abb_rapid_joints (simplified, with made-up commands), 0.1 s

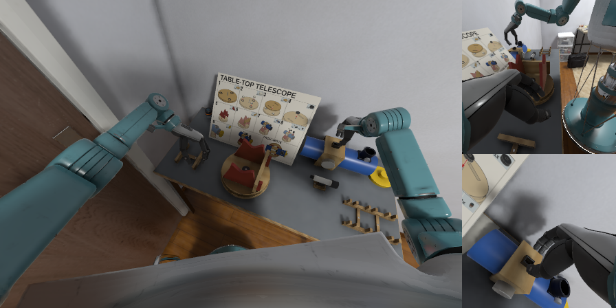R joints 12 38 7 99 21 -75 29, 482 -488 146, 0 0 -100, 87 -50 0, 36, tips 15 21 124, 24 72 125, 6 72 125. L joints 64 7 -53 33 94 -96 -60, 460 77 142, -58 0 -82, 0 100 0, 30, tips 15 -24 124, 24 -69 125, 6 -69 125. Torso joints 332. Base. Camera 130 -9 654, 55 -7 -83, -13 -99 0
T_ROB_R: MoveAbsJ [12.4,38.0,7.5,98.6,20.7,-75.0,28.7], v10, fine, tool0;
T_ROB_R: g_MoveTo 35.7;
T_ROB_R: Set_thumb [14.8,21.4,124.2];
T_ROB_R: Set_index [23.6,72.0,125.3];
T_ROB_R: Set_middle [6.2,72.2,125.0];
T_ROB_L: MoveAbsJ [64.2,6.9,-53.5,33.3,93.7,-95.6,-59.9], v10, fine, tool0;
T_ROB_L: g_MoveTo 30.0;
T_ROB_L: Set_thumb [15.2,-24.1,124.1];
T_ROB_L: Set_index [23.6,-69.0,125.3];
T_ROB_L: Set_middle [6.3,-69.3,125.1];
Set_torso [332.3];
Set_base [0.0,0.0,0.0];

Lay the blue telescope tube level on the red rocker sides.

T_ROB_R: MoveAbsJ [12.2,37.6,7.2,98.1,20.2,-74.2,28.7], v20, fine, tool0;
T_ROB_R: Set_thumb [15.0,20.7,124.2];
T_ROB_R: Set_index [23.5,72.0,125.3];
T_ROB_R: Set_middle [6.2,72.8,124.9];
T_ROB_L: g_MoveTo 30.5;
T_ROB_L: Set_thumb [15.2,-23.8,124.2];
T_ROB_L: Set_index [23.6,-69.3,125.4];
T_ROB_L: Set_middle [6.3,-69.5,125.2];
Set_base [0.0,0.1,0.0];
